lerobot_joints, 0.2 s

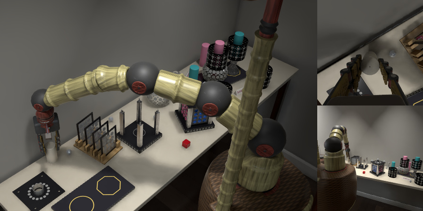R joints -45 58 14 50 -6 54 60, 624 560 840, 11 -1 -99, -20 -98 -1, 42. Torso joints 222. Base. Camera -546 819 2056, 63 -42 -65, -52 -85 5
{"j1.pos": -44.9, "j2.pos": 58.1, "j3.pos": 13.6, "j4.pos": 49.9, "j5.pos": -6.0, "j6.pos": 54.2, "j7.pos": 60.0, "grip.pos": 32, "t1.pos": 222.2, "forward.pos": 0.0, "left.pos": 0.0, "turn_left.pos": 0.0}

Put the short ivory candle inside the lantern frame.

{"j1.pos": -45.0, "j2.pos": 57.1, "j3.pos": 13.5, "j4.pos": 50.4, "j5.pos": -5.9, "j6.pos": 54.7, "j7.pos": 60.0, "grip.pos": 26, "t1.pos": 222.2, "forward.pos": 0.2, "left.pos": 0.0, "turn_left.pos": 0.0}
